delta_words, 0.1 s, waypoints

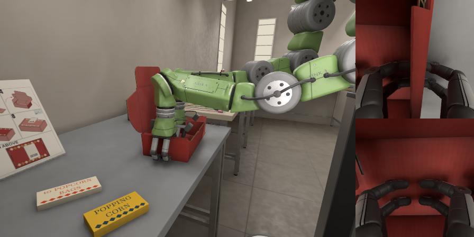R -1 304 751, -1 100 0, -31 0 -95, 17, tips 18 -17 127, 18 16 127, -18 15 127, -18 -15 127. L -37 304 612, 0 100 -1, -30 -1 -95, 4, tips 18 10 128, 18 -10 126, -18 -10 127, -18 10 127. Base. Camera 300, 1 25 97, 100 -2 0

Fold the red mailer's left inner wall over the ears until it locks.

R right 5 down 14 tipnear 1 close 3t500501502i500498501m500498500r500502500 L left 1 tipaway 1 close 4t500491495i501517487m501519484r501482488 B500500500
